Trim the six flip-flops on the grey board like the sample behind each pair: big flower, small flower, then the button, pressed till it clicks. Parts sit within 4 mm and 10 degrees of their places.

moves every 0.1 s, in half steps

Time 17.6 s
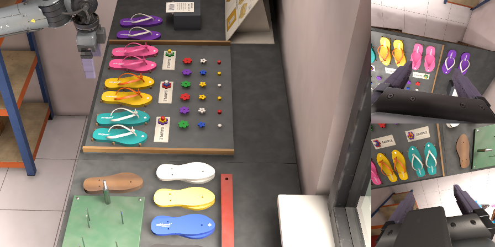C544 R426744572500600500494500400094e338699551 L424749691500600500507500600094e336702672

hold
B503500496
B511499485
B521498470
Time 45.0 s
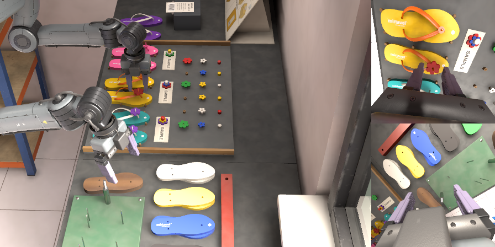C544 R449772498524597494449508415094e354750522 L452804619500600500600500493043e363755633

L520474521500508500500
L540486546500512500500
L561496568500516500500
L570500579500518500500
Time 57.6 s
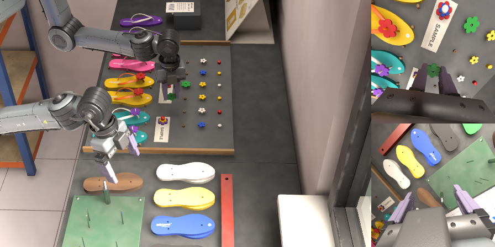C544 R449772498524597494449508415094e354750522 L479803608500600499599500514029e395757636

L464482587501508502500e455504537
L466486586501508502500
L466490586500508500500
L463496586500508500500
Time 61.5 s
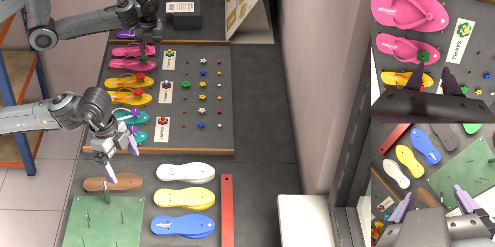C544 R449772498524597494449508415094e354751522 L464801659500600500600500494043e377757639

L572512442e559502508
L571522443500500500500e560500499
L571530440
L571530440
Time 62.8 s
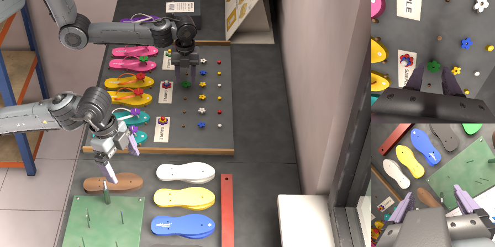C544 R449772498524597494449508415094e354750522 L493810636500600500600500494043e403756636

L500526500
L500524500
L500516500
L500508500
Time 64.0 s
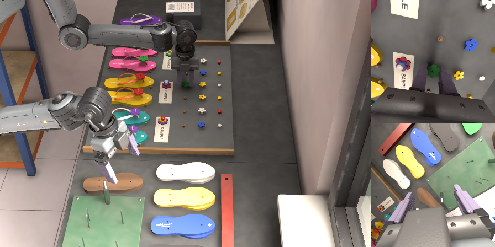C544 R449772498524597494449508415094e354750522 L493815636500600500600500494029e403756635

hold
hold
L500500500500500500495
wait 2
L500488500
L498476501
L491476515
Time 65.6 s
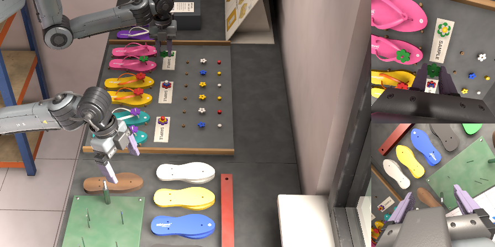C544 R449772498524597494449508415094e354750522 L473800664500600500600500494029e387758639

L449498571
L450500572
L451502570
L458502561
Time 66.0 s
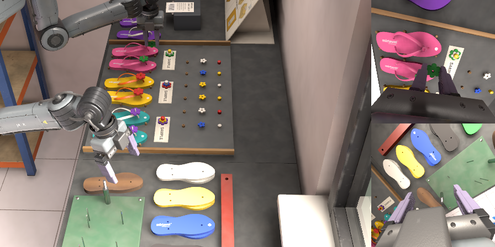C544 R449772498524597494449508415094e354751522 L462800680500600500600500494029e382758638

L466504551
L475506539
L482510525
L491506512
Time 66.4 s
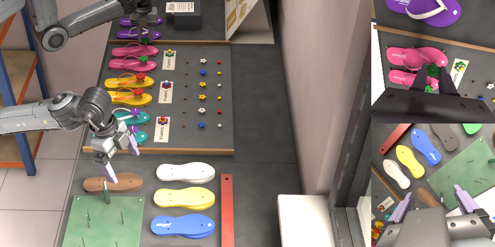C544 R449772498524597494449508415094e354751522 L456802687500600500600500494029e382758637

L496502505
hold
hold
hold
L500504500
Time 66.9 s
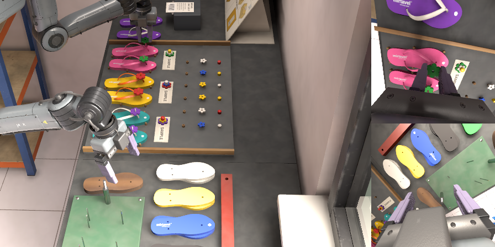C544 R449772498524597494449508415094e354751522 L456802688500600500600500494029e382758637

L501510502498502501500
L501514502
L502514499500500500500
L501520497
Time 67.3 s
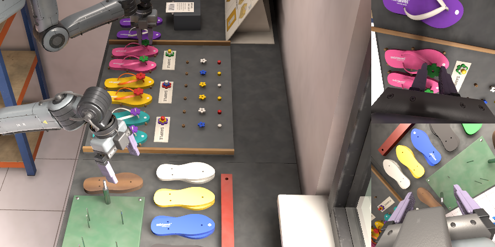C544 R449772498524597494449508415094e354751522 L456805688500600500600500493029e382758637

L499524498500500500514
L500516500
hold
hold
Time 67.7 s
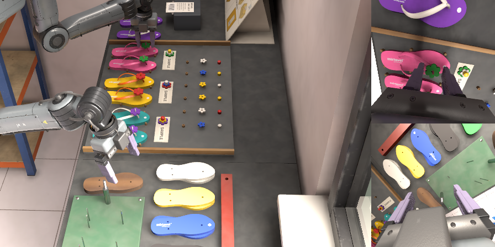C544 R449772498524597494449508415094e354751522 L456808688500600500600500493043e382758636

hold
hold
L500484500
L500470500
L511468498
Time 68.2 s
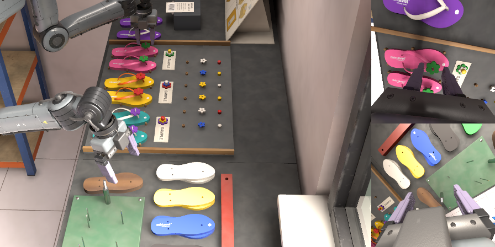C544 R449772498524597494449508415094e354751522 L456804688500600500600500493043e382758636

L522474494500500500492
L549484484
L573496474
L586504471
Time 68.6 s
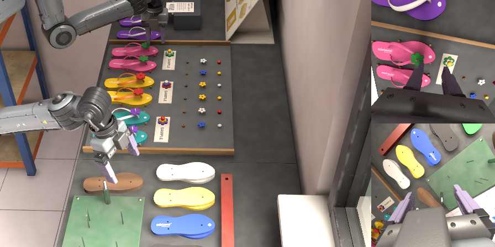C544 R449772498524597494449508415094e354751522 L469801683500600500600500493037e388758640

L586508471
L583516471
L584522470
L586522471
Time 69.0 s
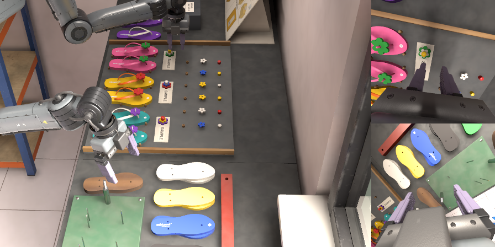C544 R449772498524597494449508415094e354751522 L488805677499600500600501493035e402756644

L586522471
L583520471502502499500
L579518473
L564510478
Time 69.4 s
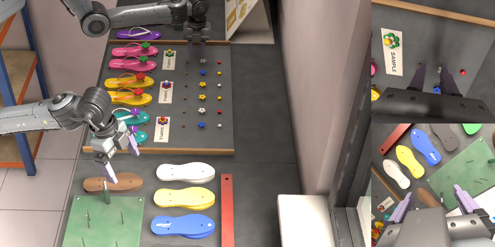C544 R449772498524597494449508415094e354751522 L506810671499600501600501492035e418750645

L544502485
L521502492
L506502499
hold
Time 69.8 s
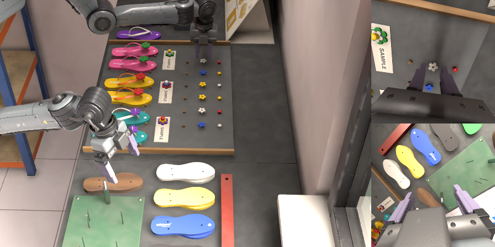C544 R449772498524597494449508415094e354751522 L510810670500600501600500492035e424748645

hold
hold
L501512497
L501526497498502501500
L500524500
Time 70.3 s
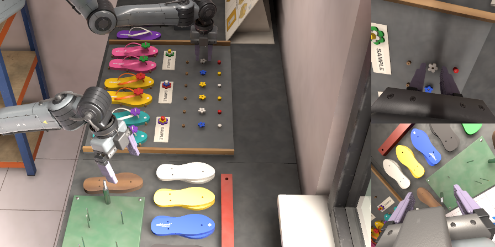C544 R449772498524597494449508415094e354751522 L511813669499600500600501492035e424748645

L501514502
L500506500
L500502500
L500502500500500500482
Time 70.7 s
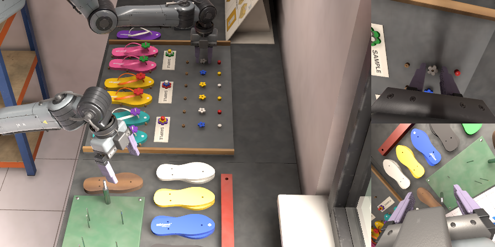C544 R449772498524597494449508415094e354751522 L511815669499600500600501491035e425747645

L500500500
hold
hold
hold
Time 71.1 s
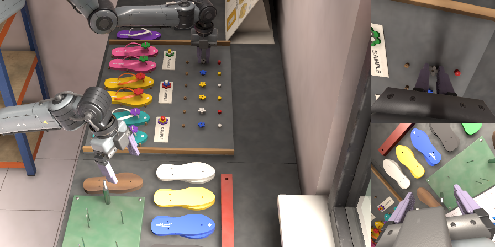C544 R449772498524597494449508415094e354751522 L511815669499600500600501491020e425747645

hold
L500500500500500500496
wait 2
L500488500
L497476502
L483470506500504500500
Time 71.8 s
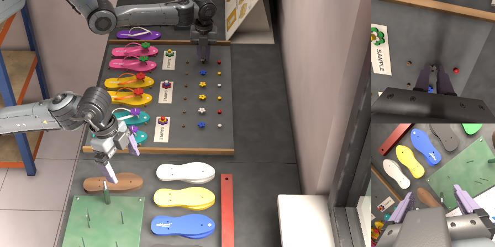C544 R449772498524597494449508415094e354751522 L510811670500600500600500491020e424748645

L463468513500508500500
L438458521500510500500
L421452527500512500500
L413462530500512500500e427524500
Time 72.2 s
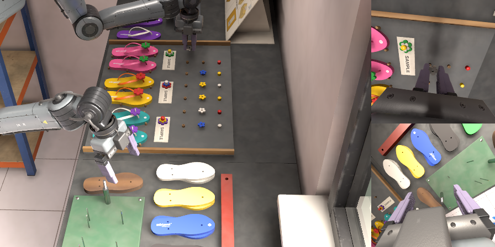C544 R449772498524597494449508415094e354751522 L495802675501600500598499483020e412753645

L411478531500512500500
L413492530499512503500
L413500530499512503500
L413500530500512500500
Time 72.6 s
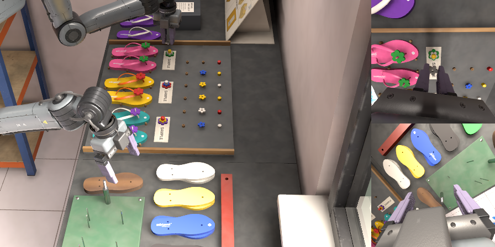C544 R449772498524597494449508415094e354751522 L476800681500600500596500473020e397757643

L414502529500512500500
L424504525501512502500
L438504521500510500500
L454506516500508500500
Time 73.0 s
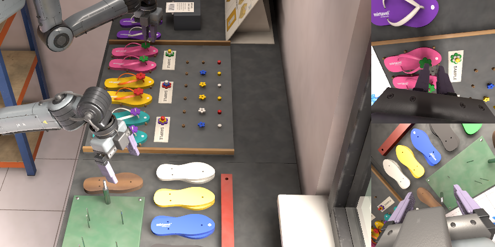C544 R449772498524597494449508415094e354751522 L460801686500600500594499465020e386758636

L470510512500506500500
L485508507
L494502501500502500500
hold
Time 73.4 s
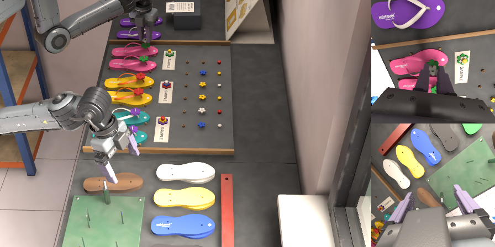C544 R449772498524597494449508415094e354751522 L456802688500600500593500463020e384758634

hold
hold
L502504499
L500510500
L500514500
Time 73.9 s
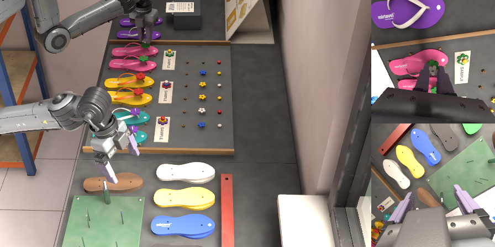C544 R449772498524597494449508415094e354751522 L457802688500600500593500463020e384758634

L500514500
L500514500
L500514500500500500515
L500510500
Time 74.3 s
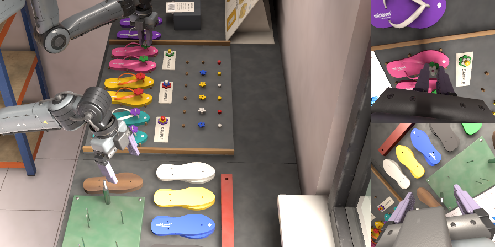C544 R449772498524597494449508415094e354751522 L456806688500600500593500463020e383758634

hold
hold
hold
hold
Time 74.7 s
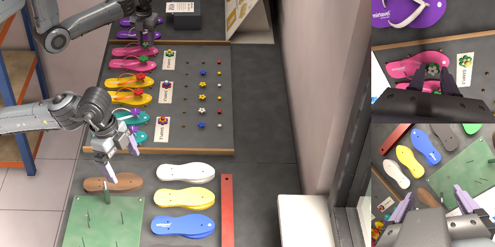C544 R449772498524597494449508415094e354751522 L456807688500600500593500463035e383758634

hold
hold
L500490500
L501480497
L505474490e496500509
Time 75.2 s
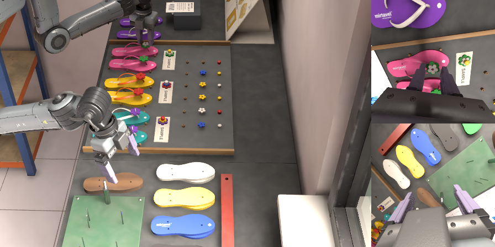C544 R449772498524597494449508415094e354751522 L456804687500600500593500463035e383758634

L513476478
L528486450
L543496420
L550502409
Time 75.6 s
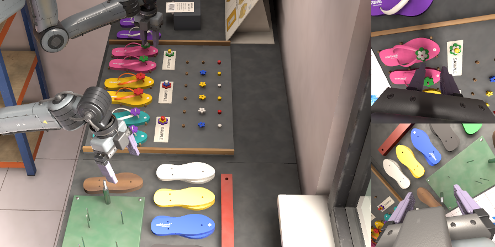C544 R449772498524597494449508415094e354751522 L463801676500600500593500463035e382758636

L551502410
L551504410
L551506410
L550510409
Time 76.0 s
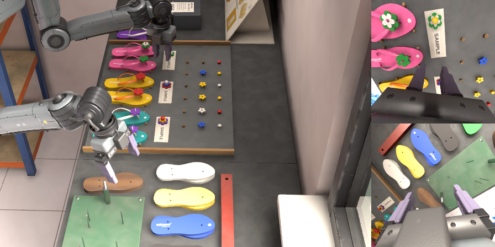C544 R449772498524597494449508415094e354751522 L474802656500600500593500463035e386758637

L550512409
L549516411
L551516410
L551516410
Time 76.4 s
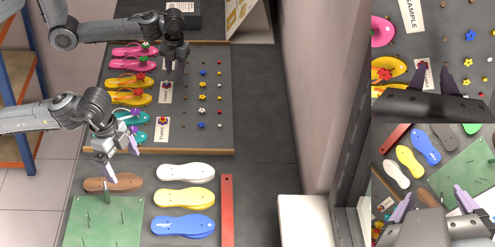C544 R449772498524597494449508415094e354751522 L485805636500600500593500463035e395757637

L551514410
L548514410
L548514410500500500500
L550510409
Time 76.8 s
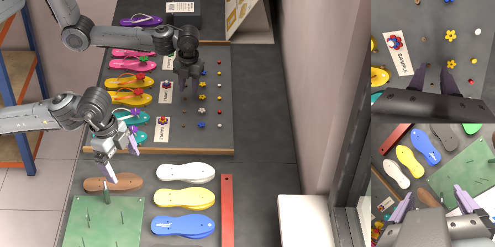C544 R449772498524597494449508415094e354751522 L497809616500600500593500463035e408755632

L548506414
L538504432
L526502454
L511502477
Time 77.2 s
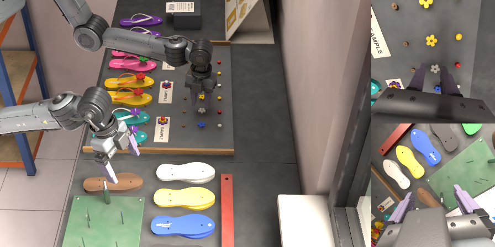C544 R449772498524597494449508415094e354751522 L505810601500600500593500463035e419750625

L505500492
hold
hold
hold
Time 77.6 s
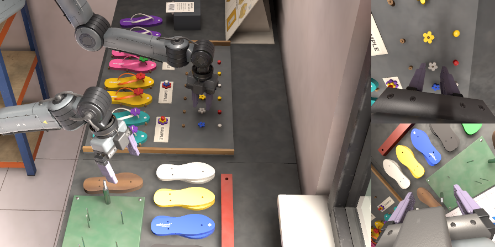C544 R449772498524597494449508415094e354751522 L506810600500600500593500463035e419750625

L500514500
L500526500
L500524500
L500516500
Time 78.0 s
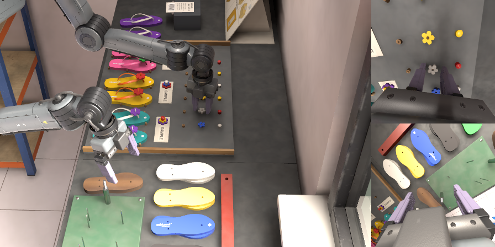C544 R449772498524597494449508415094e354751522 L506814599500600500593500463035e420750624

hold
hold
L500500500500500500482
hold
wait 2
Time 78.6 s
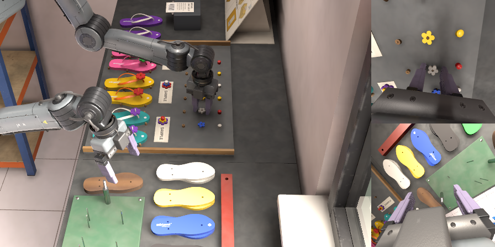C544 R449772498524597494449508415094e354751522 L506815599500600500593500463027e420750624

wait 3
L500500500500500500495
hold
hold
L500488500
L499478503
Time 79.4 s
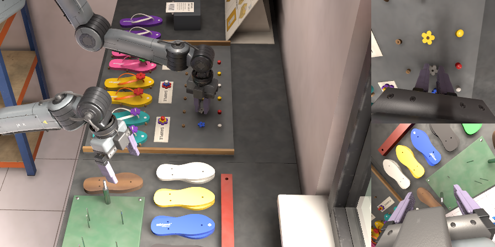C544 R449772498524597494449508415094e354751522 L506815599500600500593500463020e419750624

L491476515
L478476530
L462470549
L450462564
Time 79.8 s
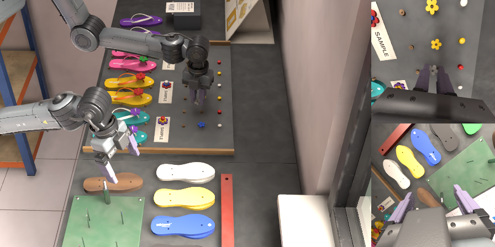C544 R449772498524597494449508415094e354751522 L501808606500600500593500463020e413753628

L447464570
L447470570e445516533
L447478570e447512532
L447488570e446510526
